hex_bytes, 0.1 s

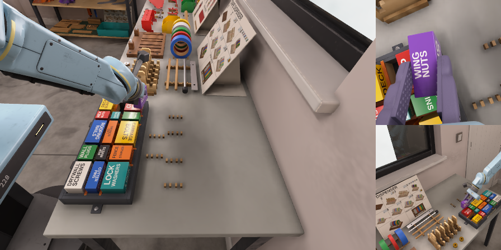R -123 380 496, 14 68 72, 98 -1 -19, 26. Base. Camera 510, 4 73 69, 100 -6 0

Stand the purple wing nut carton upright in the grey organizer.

7FF6E980B885814788D5B800800800
